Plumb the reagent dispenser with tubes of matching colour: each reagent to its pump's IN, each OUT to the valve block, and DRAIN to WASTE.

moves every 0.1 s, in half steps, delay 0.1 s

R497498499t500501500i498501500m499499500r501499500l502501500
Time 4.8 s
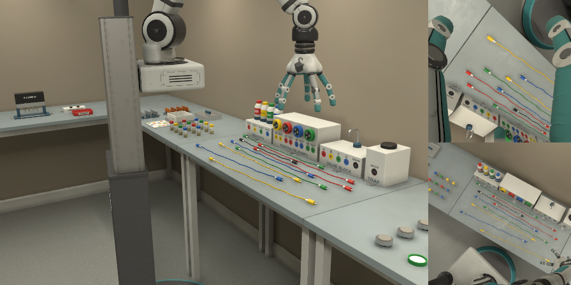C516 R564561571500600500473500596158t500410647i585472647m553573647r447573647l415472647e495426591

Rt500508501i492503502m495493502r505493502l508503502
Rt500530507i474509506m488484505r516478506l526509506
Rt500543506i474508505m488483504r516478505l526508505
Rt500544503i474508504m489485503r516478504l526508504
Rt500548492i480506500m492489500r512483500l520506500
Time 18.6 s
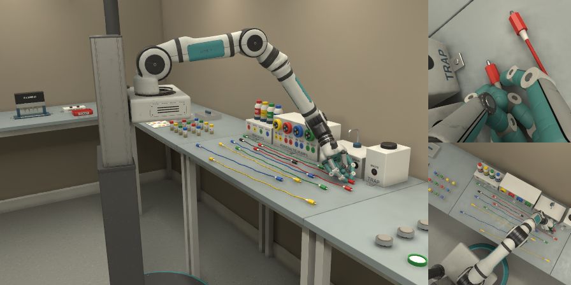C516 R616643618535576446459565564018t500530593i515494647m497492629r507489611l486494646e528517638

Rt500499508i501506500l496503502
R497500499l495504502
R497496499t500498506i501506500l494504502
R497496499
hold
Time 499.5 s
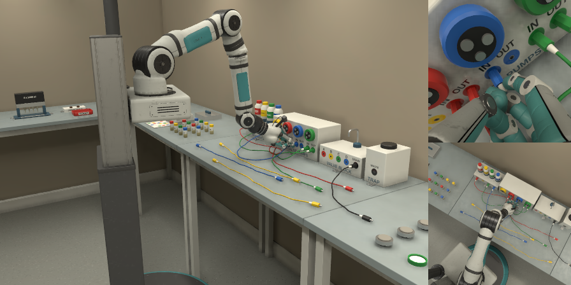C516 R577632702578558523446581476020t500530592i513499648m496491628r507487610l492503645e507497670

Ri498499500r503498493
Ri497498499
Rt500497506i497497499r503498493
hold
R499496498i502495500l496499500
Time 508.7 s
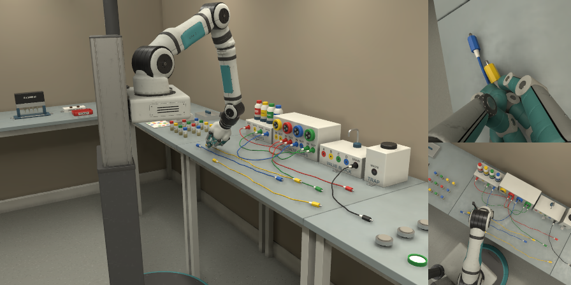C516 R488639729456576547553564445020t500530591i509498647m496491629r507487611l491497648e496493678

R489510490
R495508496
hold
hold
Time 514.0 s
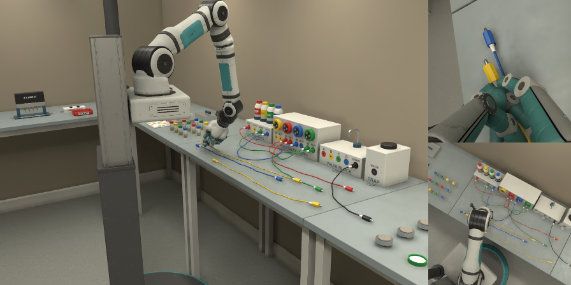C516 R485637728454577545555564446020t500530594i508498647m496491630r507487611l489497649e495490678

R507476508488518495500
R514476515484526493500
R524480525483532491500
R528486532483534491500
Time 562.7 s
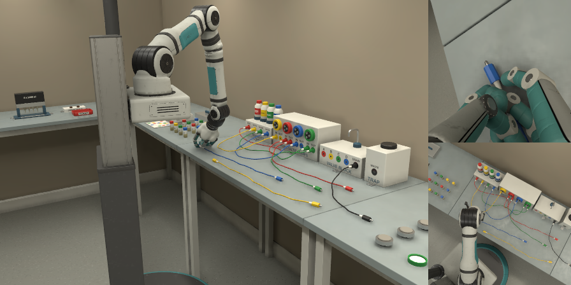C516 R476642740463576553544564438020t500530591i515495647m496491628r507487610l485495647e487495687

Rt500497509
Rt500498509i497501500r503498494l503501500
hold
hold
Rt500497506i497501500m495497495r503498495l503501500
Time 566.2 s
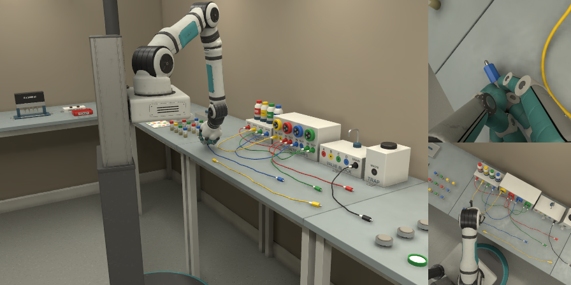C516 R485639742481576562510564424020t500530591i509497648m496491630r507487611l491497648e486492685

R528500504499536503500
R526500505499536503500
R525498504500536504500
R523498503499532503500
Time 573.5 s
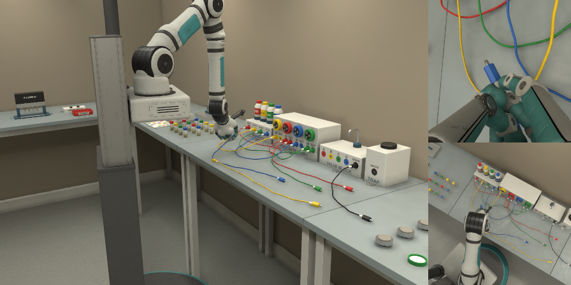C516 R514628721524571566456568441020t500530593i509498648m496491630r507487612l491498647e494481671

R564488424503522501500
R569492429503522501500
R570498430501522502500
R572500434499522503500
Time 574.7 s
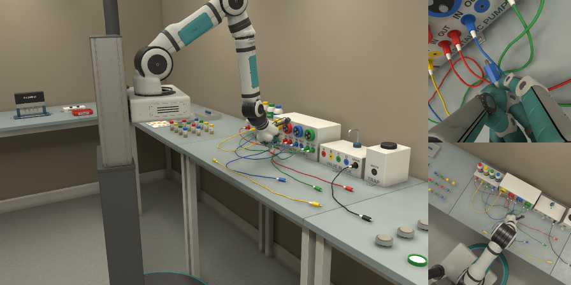C516 R563630685543577547428561467020t500530593i509498648m496491630r507487612l491498647e512484647

R558506524496512505500
R542504519
R530500515500504500500
R516500507
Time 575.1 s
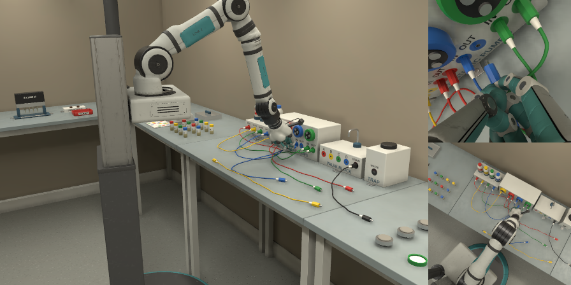C516 R576632690544579542424558471020t500530593i509498648m496491630r507487612l491498647e513487649

hold
R499498498
hold
R499496498500498500500
R503496501497496499500
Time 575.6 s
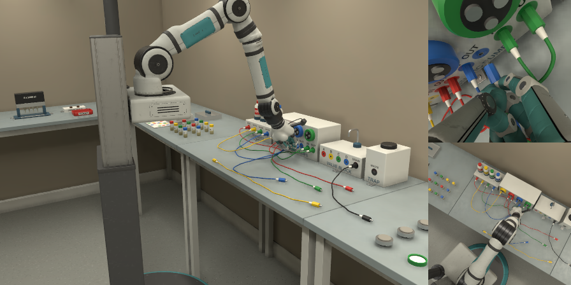C516 R576632691544579542424558471020t500530593i509498648m496491630r507487612l491498647e514488649

R508496505496492500500
R509498507
R509498504
R505498501
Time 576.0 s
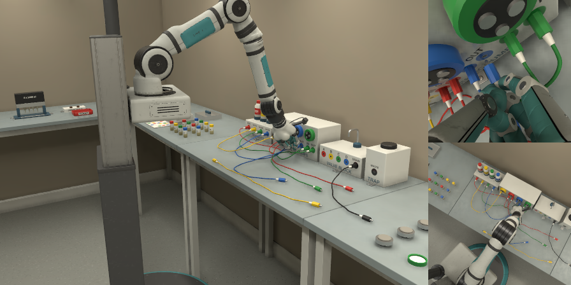C516 R578632692543580542425557467020t500530593i509498648m496491630r507487612l491498647e514488649

R505496501502500499500
R507498503507500489500
R509498504513500476500
R512500505517500469500
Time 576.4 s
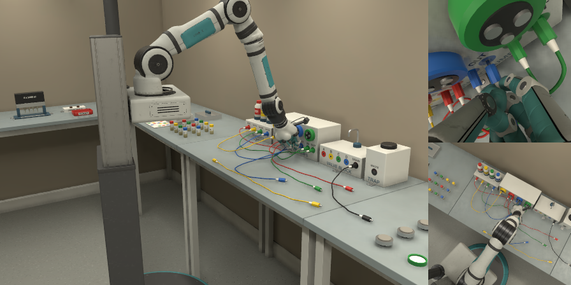C516 R580632693549574546430564470020t500530594i510502647m496491630r507487612l491500647e515490650

R514498503517500469500l502497499
R511496503513500478500t500498505i495496498l502494500
Rt500497505i496494499l501494500
Ri497494500
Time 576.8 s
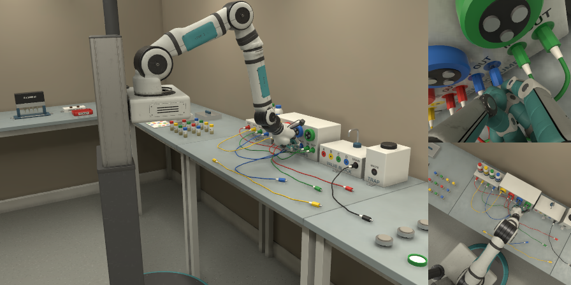C516 R581632693558563551440576475020t500530592i509505646m496491630r507487612l490502646e517494650

Rl503494500
Ri498494500
R508496502502500496500t500499508i499494501m492492485r506496483
R511496503506500490500i499493501
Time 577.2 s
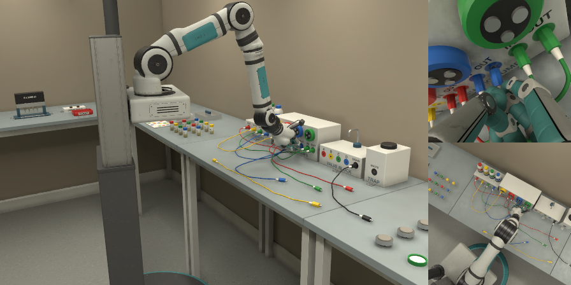C516 R581632693559563551440576475020t500529592i509505646m496491630r507487611l490502646e517495650

R515496505509500483500m492492485
R517496506511500479500m492493485r505496484l502494501
R518496508512500481500i499492502
R518494508508502486500i500491502r505496483l501492502
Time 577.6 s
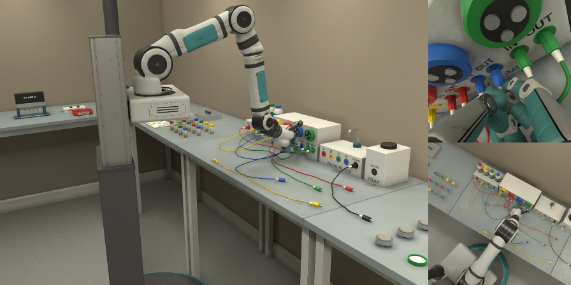C516 R581632693564554554448583479021t500531592i509507645m496490627r507487610l490504646e519500650

R516494507505502492500
hold
hold
R520492509506500490500
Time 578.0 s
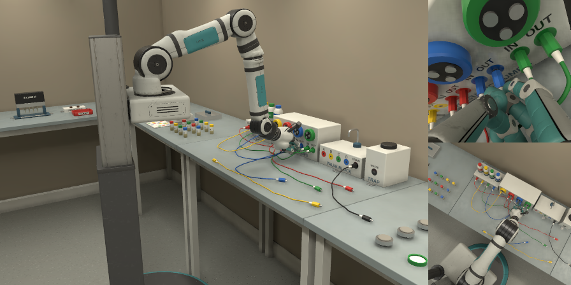C516 R581632693566551555451585481022t500531592i510507645m496490627r507487609l491505646e520501651

R522490510508500486500
R526490512507500489500
R526488512
R526488512
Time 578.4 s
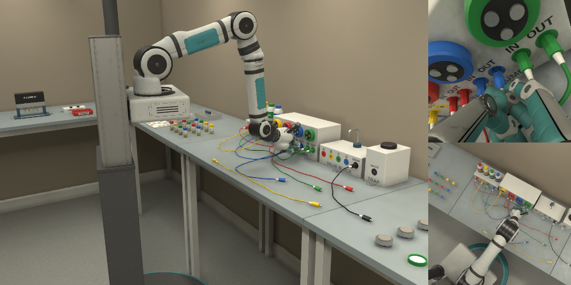C516 R582632694568546556455587483022t500531591i510510645m496490627r507487609l491507645e521503651

hold
hold
R527488514
R531486517
hold
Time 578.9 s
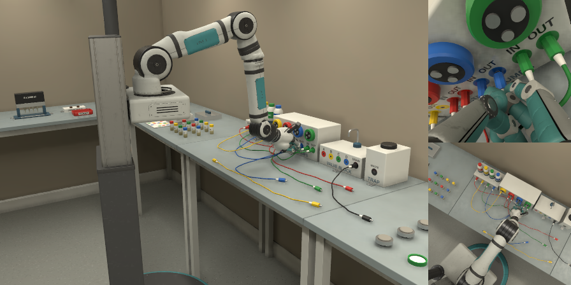C516 R583631694568546556455588483022t500531592i510510645m496490627r507487609l490507646e520503651

Rm491493484
hold
hold
R512496505i500493502m494497494r503498493l501493502
R500500500501500497500t500497507
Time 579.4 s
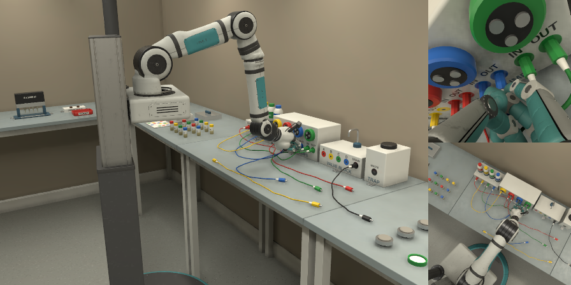C516 R583631694569546556455588483021t500531591i510509645m496490627r507487609l490507646e520503651

R493500497494500513500r503498493
R491498496486500527500i499495501m495497494r503498493l501496500
R492496495487500522500t500497507i498498499l502499499
Rt500497508i497499499
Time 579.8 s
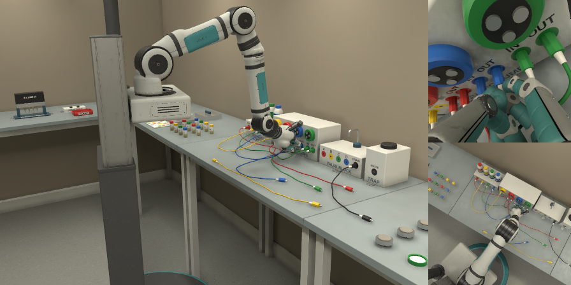C516 R581632694562558553445580478020t500531591i511504647m496491628r507488610l490501647e518497650

Ri498499499l502500499
Rt500497509i499497501l501498500
Ri499496500l501497500
Ri499496500l501496500
Rt500497506i504500500r503498493l496500500
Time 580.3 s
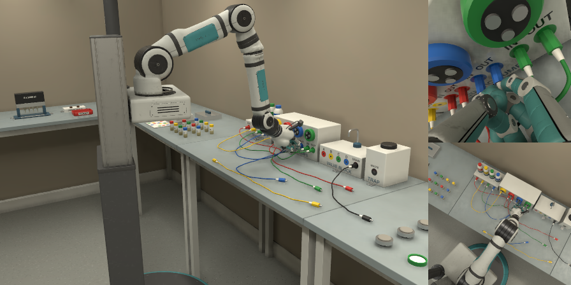C516 R581632693562559552444580477020t500531591i511501647m496491628r507488610l491499647e518496650

Ri505503500l495502500
Ri505504500
Ri503498500l497499500
Rt500497508i502494501l497496501
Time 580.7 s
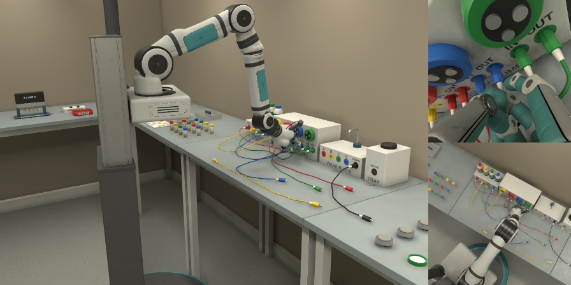C516 R581632693562559553444580477020t500530591i515502647m496491628r507487610l486500647e518496650

Rt500498508i502493500l498495500
Rt500498509i500495500
hold
Rl500499499
hold
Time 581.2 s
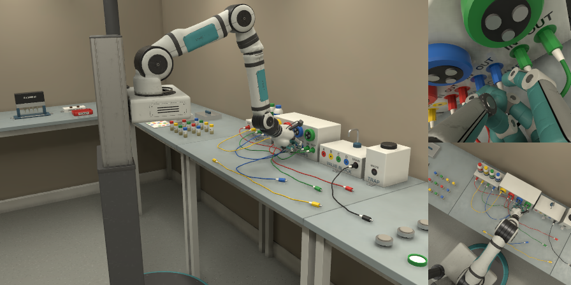C516 R581632693562559553444580477020t500531593i516496647m496491628r507488610l485496647e518496650

Rt500497507
Rt500497506
hold
R491490493502500503500t500497508m491491483r505495482
R477478486504502507500
R465466477504506519500r505496483
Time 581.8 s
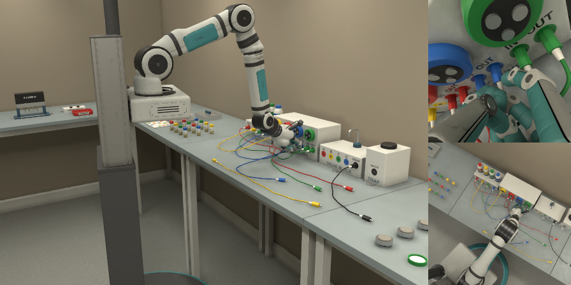C516 R579630692561559553442578478021t500531591i516496647m496490627r507487609l485495646e517494649

R457460467507510535500m491493484r505496484
R466462455506516545500
R487474438502526550500
R505488427497532546500
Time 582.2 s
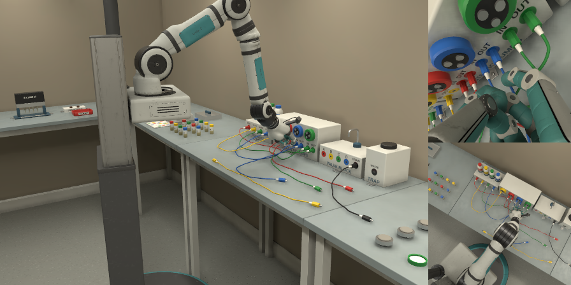C516 R572624685549571550423562487021t500531590i516496647m496490627r507487609l485495646e512481642

R518496422493536539500
R523502421487538533500
R525502420482542525500
R525502420479544519500t500497509m491493484
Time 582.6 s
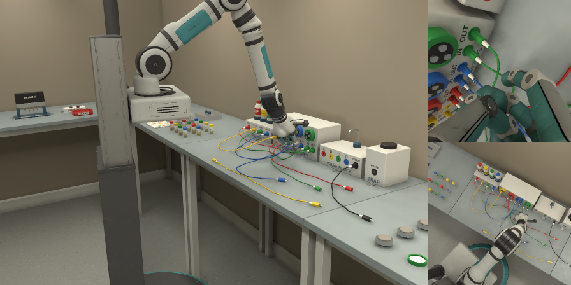C516 R576624668539586534408539508022t500531591i516496647m496490626r507487609l485495646e510477636

R525504417476548514500
R529506413471552510500
R524508416472552507500
R522506424473548502500m491493484
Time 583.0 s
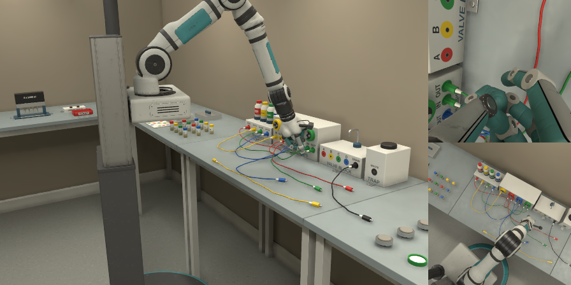C516 R582626647536593500413533537022t500531592i516496647m496489626r507487609l485495646e511478636

R523506428475544496500
R522510431473542490500
R522516436472540484500
R522526447474534480500
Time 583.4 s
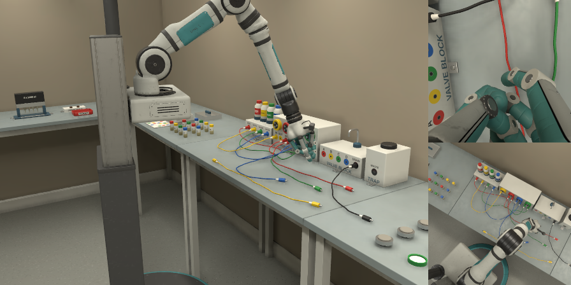C516 R587628631537588471430547554022t500531591i516496647m496490626r507487609l485495646e515484637

R520536460477528477500
R515536475483520480500
R510530485488512484500t500497509
R503518493
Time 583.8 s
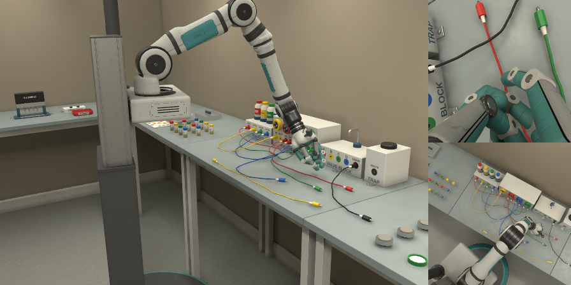C516 R591634625543578454447563557022t500531591i516496647m496489626r508487609l485495646e520494641

R499506498498502497500
R497498499499500498500
R497500499
hold
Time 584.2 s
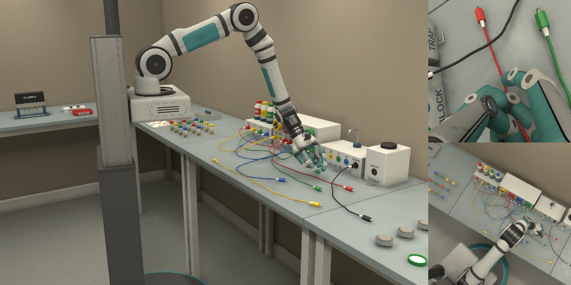C516 R591635625544576453448564556022t500531591i516496647m496490626r507487609l485495646e521496642

hold
hold
hold
R497500499
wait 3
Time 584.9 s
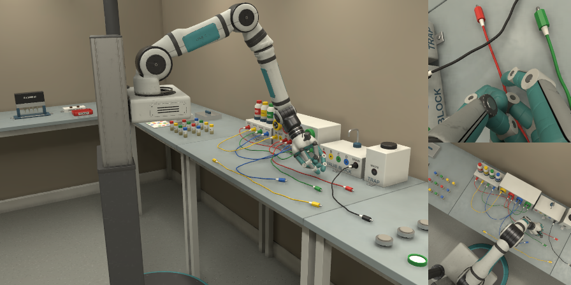C516 R591636625544576453448564556022t500531590i516496647m496489626r507487609l485495646e521496642

hold
R507504491500504500500t500497508m494496492r504498492
R512512486500510500500
R518520480500514500500m494496492
R520522479500514500500t500497509m494496493
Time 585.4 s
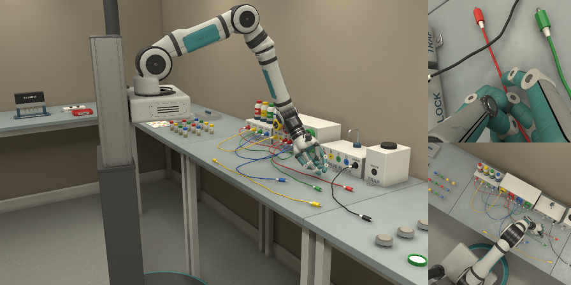C516 R594638622541576450451564559021t500531591i516496647m496490627r508487609l485495646e523500641

R513522483502510499500m494496492
R506518490t500497509
Rm494496492
R499502498500500500500r503497492
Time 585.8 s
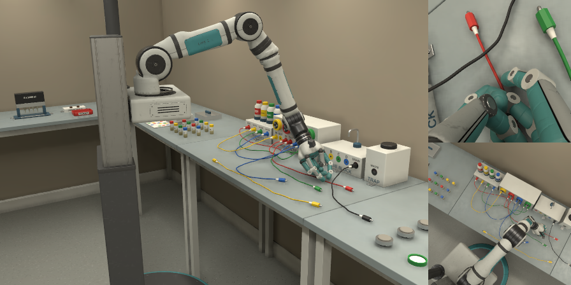C516 R596642620539577449454564561021t500531591i516496647m496490627r507488610l485495646e524504640

Rt500497508
Rt500497507m494496492
Ri496501500l504501500
Rt500497508
Ri496501500l504501500
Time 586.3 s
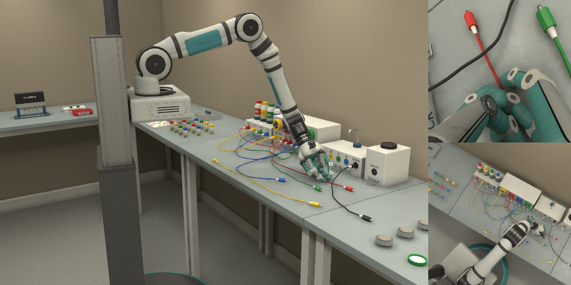C516 R596642620539577449454564561021t500531591i514496647m496490628r507487610l486495647e524504640

Rt500497509i496501500l504501500
Ri496501500l504501500
Ri496501499r504498492l504502499
Ri496502499l503501500
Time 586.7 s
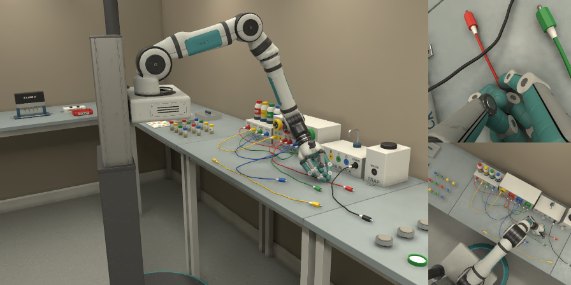C516 R596642620539577449454564561021t500531592i510496648m496490628r507487610l490497647e524504640

Rt500497507i495503498
Ri495504498m494496492
Ri496505498
Rl500501500
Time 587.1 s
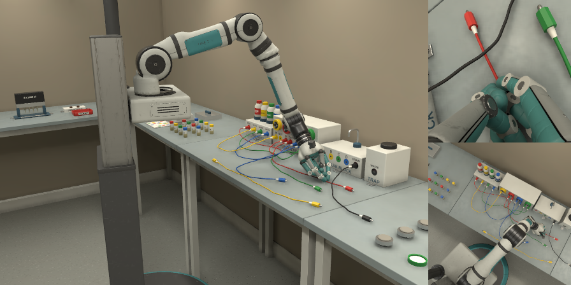C516 R596642620539577449454564561021t500530591i506498647m496490628r508487610l492498647e524504640

Rt500497508i500504498
Rt500498509i503503500
R498500501i505502500l500500499
R492502510i505500501
R483504519i505499501l501500499
R476504530
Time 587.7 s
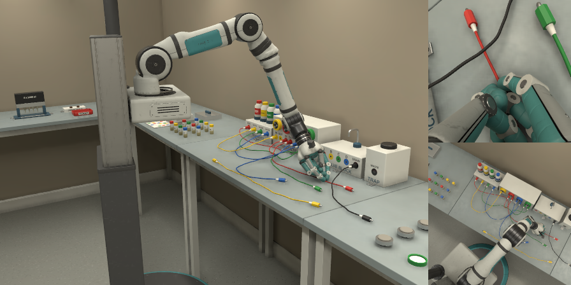C516 R594642622539577449454564561021t500531592i509496647m496490628r507487610l493497646e524504642

R471502538i501501501l500501501
R469502542t500497507i497504499l500502501
R469502542i497506499l500504500
R469502542i498507499l499506500
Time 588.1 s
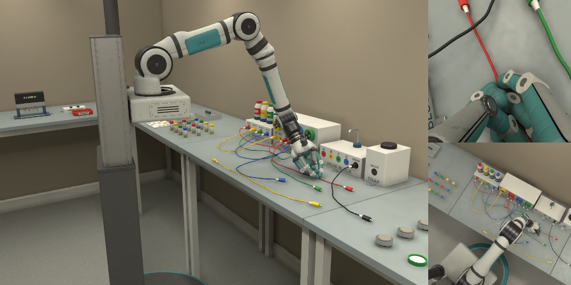C516 R589642631539576448454565561021t500531591i509496647m496490628r507487610l493495647e522503648

R469502542t500497508i498508499l499507499
R469502542t500497509i498508499l499507499
R469502542
R469504542
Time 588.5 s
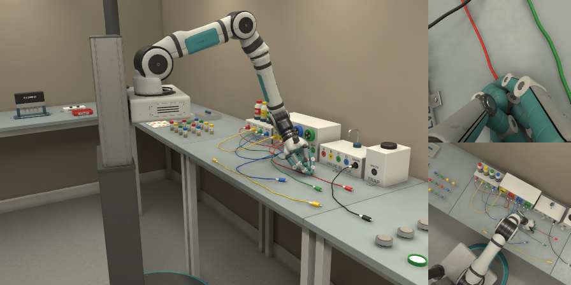C516 R582642641539576448455565561021t500531592i506498647m496490628r507487610l492498647e519502654

R468504540
R473504532
R480504526
R487504513
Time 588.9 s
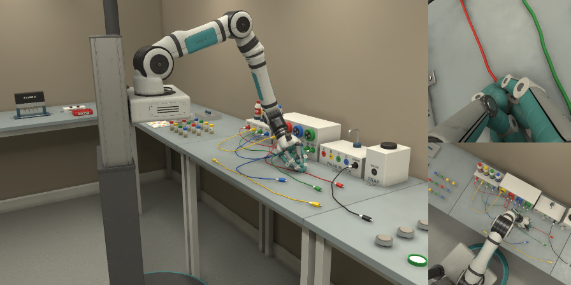C516 R578642648539576448454565561021t500531592i506498647m496491628r507487610l492498647e516502659

R493504504
hold
hold
Ri504499501l496499501
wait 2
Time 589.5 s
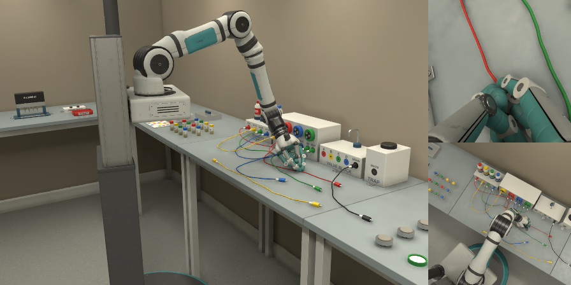C516 R578642648539576449454565561021t500531592i506497647m496491628r507487610l492497647e516502660

Rt500497508i505500501l495500501
Rt500497507i505502500l495502500
Ri506504500l494503500
hold
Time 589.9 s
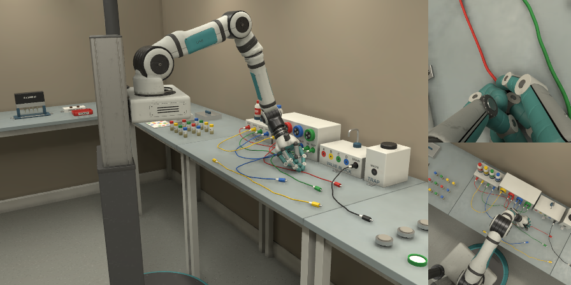C516 R577642648539577449454564561021t500531591i508496646m496491628r507487610l489496646e516502660

hold
hold
hold
R502490492t500498509i505498502m491492483r505496483l498499502
R508480482i509496503l497498503
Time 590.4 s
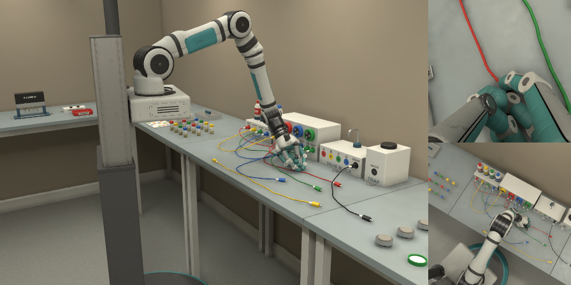C516 R578641647539577449454564561021t500531591i513498646m496490627r508487609l486497647e516501659

R521478464500502500500i507495503l498497502
R531484451500504500500i502498500m491493483l500499499
R541492440500506500500
R544498434500508500500
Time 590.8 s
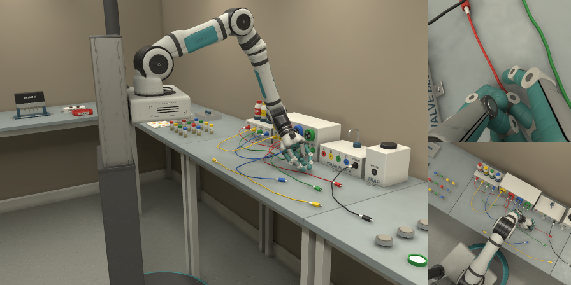C516 R584639639537577448456564562022t500531591i517494648m496490626r508487609l485495647e518500653

R546502433500508500500i499501499
R544502437500508500500
R540500441500506500500m491493483
R533500450500504500500
